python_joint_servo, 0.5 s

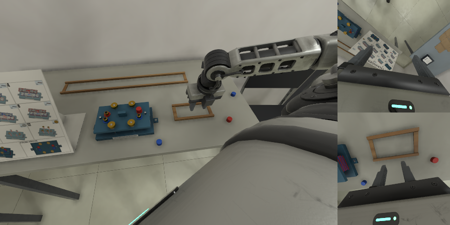R joints 38 87 -59 133 -117 73 74, 317 -343 917, 17 -7 -98, -41 -91 -1, 40. L joints -21 142 38 63 132 -113 10, 411 368 1353, 0 0 -100, 0 100 0, 110. Torso joints 464. Base. Head -36 52. Camera 101 -44 1330, 50 -36 -79, -59 -81 0
right.servo_j([0.656, 1.518, -1.034, 2.318, -2.050, 1.267, 1.299])
right.gripper.move(0.040)
left.servo_j([-0.374, 2.471, 0.671, 1.105, 2.309, -1.975, 0.171])
left.gripper.move(0.110)
torso.move(0.464)
base.move(0.000, 0.000, 0.000)
head.move(-0.630, 0.909)

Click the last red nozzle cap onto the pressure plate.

right.servo_j([0.577, 1.859, -1.232, 2.144, -1.740, 0.897, 0.885])
